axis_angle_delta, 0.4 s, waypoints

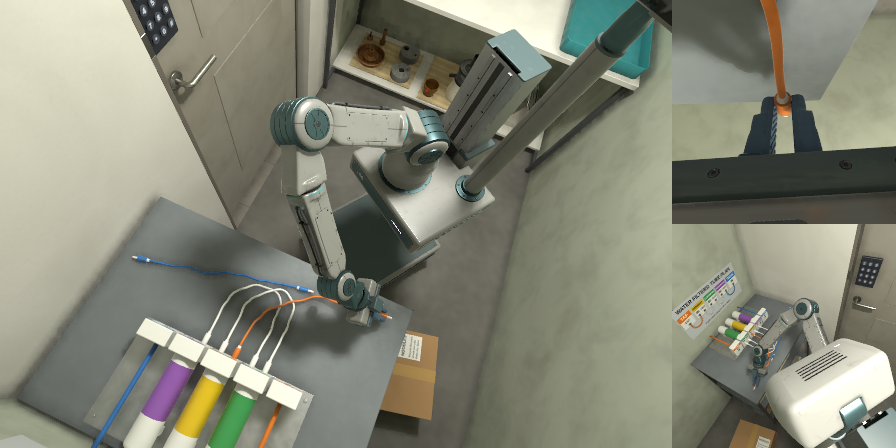R 353 316 46, -42 49 -76, -75 -66 -1, 13. Base. Camera 598 305 1004, -27 -26 -93, -85 52 10

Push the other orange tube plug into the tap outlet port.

position: 6.8 -0.9 2.3; rotation: 0.01 0.00 -1.00 29.1; gripper: 0.0
base: 0.0 0.0 0.0
